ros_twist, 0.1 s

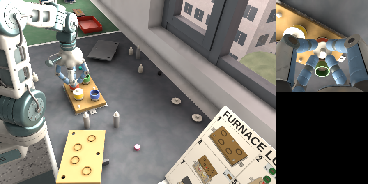R 396 109 74, 0 0 -100, 30 95 0, 29, tips 0 -25 157, 24 0 157, 0 23 157, -24 0 157. Base. Camera 245 -673 667, 40 65 -64, 88 -48 6

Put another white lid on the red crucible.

twist: {linear: {x: 0.000, y: 0.000, z: 0.000}, angular: {x: 0.00, y: 0.00, z: 0.00}}
gripper: {position: 0.035}
thumb: {thumb_x: 0.000, thumb_y: 0.000, thumb_z: 0.000}
index: {index_x: 0.000, index_y: 0.000, index_z: 0.000}
middle: {middle_x: 0.000, middle_y: 0.009, middle_z: 0.002}
ring: {ring_x: 0.000, ring_y: 0.000, ring_z: 0.000}
cmd_vel: {linear: {x: 0.000, y: 0.000}, angular: {z: 0.00}}
